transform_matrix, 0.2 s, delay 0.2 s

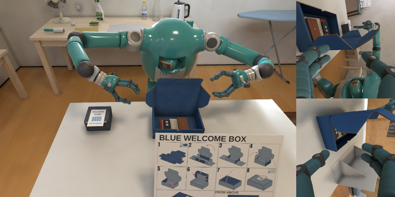R 513 -229 198, 13 84 -53, 6 53 85, 64, tips 0 -41 146, 12 40 146, -12 40 147. L 465 168 219, 9 -94 -32, -21 -33 92, 63, tips 0 41 145, 12 -39 146, -12 -39 147. Base. Camera 1168 -171 734, -77 2 -64, 2 100 1
right matrix: -0.990 0.056 0.127 0.513 0.138 0.527 0.838 -0.229 -0.020 0.848 -0.530 0.198; gripper: 0.064; thumb: 0.000 -0.041 0.146; index: 0.012 0.040 0.146; middle: -0.012 0.040 0.147
left matrix: 0.973 -0.212 0.093 0.465 0.018 -0.332 -0.943 0.168 0.231 0.919 -0.319 0.219; gripper: 0.063; thumb: 0.000 0.041 0.145; index: 0.012 -0.039 0.146; middle: -0.012 -0.039 0.147
base: 0.000 0.000 0.000

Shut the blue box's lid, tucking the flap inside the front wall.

right matrix: -0.973 -0.183 0.144 0.483 0.048 0.447 0.893 -0.221 -0.228 0.876 -0.426 0.200; gripper: 0.065; thumb: 0.000 -0.042 0.146; index: 0.012 0.040 0.147
left matrix: 0.973 -0.211 0.092 0.466 0.017 -0.333 -0.943 0.168 0.229 0.919 -0.320 0.219; gripper: 0.064; index: 0.012 -0.040 0.146; middle: -0.012 -0.040 0.147
